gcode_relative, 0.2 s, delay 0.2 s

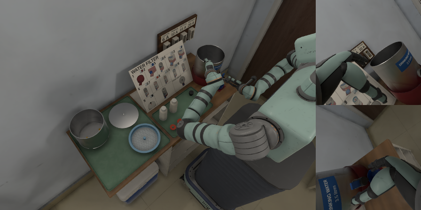R 353 -286 916, 100 1 0, 0 -53 -85, 80, tips 13 -6 104, 18 86 105, 4 86 105. L 444 -140 1037, 34 -41 -85, -73 45 -51, 81, tips 13 11 103, 18 -89 104, 3 -89 105. Base. Camera 37 614 1870, 41 -37 -83, -66 -75 0

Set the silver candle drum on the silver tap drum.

T1 G91 G1 X0.2 Y0.2 Z0.5 A23.3 B0.0 C-0.3 S80.6
T2 G91 G1 X14.5 Y45.0 Z1.2 A-4.6 B5.5 C2.5 S80.6
